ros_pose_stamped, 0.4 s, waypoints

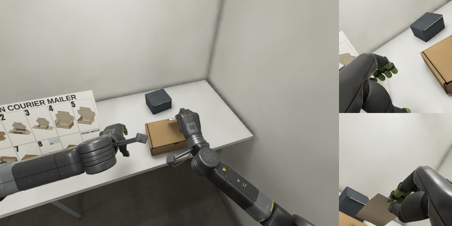R 513 -101 170, 82 13 -56, 55 8 83, 0, tips 15 40 124, 21 50 126, 4 51 124, -12 49 121, -27 49 109. L 419 111 163, 19 -11 -98, -97 -17 -17, 70, tips 15 -4 124, 21 -89 125, 4 -89 125, -13 -90 122, -27 -88 110. Base. Head -7 46. Camera 71 -9 662, 69 -8 -72, -12 -99 0
right_pose: {position: {x: 0.5134, y: -0.1006, z: 0.1703}, orientation: {x: 0.576, y: 0.670, z: 0.356, w: 0.306}}
right_gripper: {position: 0.0000}
right_thumb: {thumb_x: 0.0154, thumb_y: 0.0396, thumb_z: 0.1239}
right_index: {index_x: 0.0211, index_y: 0.0500, index_z: 0.1256}
right_middle: {middle_x: 0.0036, middle_y: 0.0512, middle_z: 0.1244}
right_ring: {ring_x: -0.0119, ring_y: 0.0485, ring_z: 0.1210}
right_little: {little_x: -0.0273, little_y: 0.0486, little_z: 0.1090}
left_pose: {position: {x: 0.4189, y: 0.1105, z: 0.1628}, orientation: {x: -0.756, y: 0.645, z: -0.109, w: 0.018}}
left_gripper: {position: 0.0699}
left_thumb: {thumb_x: 0.0148, thumb_y: -0.0043, thumb_z: 0.1243}
left_index: {index_x: 0.0212, index_y: -0.0891, index_z: 0.1253}
left_middle: {middle_x: 0.0040, middle_y: -0.0893, middle_z: 0.1253}
left_ring: {ring_x: -0.0129, ring_y: -0.0900, ring_z: 0.1219}
left_little: {little_x: -0.0269, little_y: -0.0877, little_z: 0.1096}
base: {forward: 0.0000, left: 0.0000, turn_left: 0.000}
head: {pan: -0.120, tilt: 0.798}

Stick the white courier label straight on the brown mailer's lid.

right_pose: {position: {x: 0.5213, y: -0.0946, z: 0.1468}, orientation: {x: 0.593, y: 0.654, z: 0.365, w: 0.296}}
right_thumb: {thumb_x: 0.0163, thumb_y: 0.0510, thumb_z: 0.1198}
right_index: {index_x: 0.0198, index_y: 0.0418, index_z: 0.1225}
right_middle: {middle_x: 0.0041, middle_y: 0.0468, middle_z: 0.1219}
right_ring: {ring_x: -0.0121, ring_y: 0.0478, ring_z: 0.1208}
right_little: {little_x: -0.0274, little_y: 0.0486, little_z: 0.1090}
left_pose: {position: {x: 0.4191, y: 0.1109, z: 0.1626}, orientation: {x: -0.756, y: 0.645, z: -0.109, w: 0.017}}
left_gripper: {position: 0.0698}
left_thumb: {thumb_x: 0.0148, thumb_y: -0.0044, thumb_z: 0.1243}
left_index: {index_x: 0.0212, index_y: -0.0897, index_z: 0.1252}
left_middle: {middle_x: 0.0040, middle_y: -0.0889, middle_z: 0.1253}
left_ring: {ring_x: -0.0129, ring_y: -0.0902, ring_z: 0.1219}
left_little: {little_x: -0.0271, little_y: -0.0918, little_z: 0.1083}
base: {forward: 0.0001, left: -0.0001, turn_left: 0.000}
head: {pan: -0.122, tilt: 0.798}
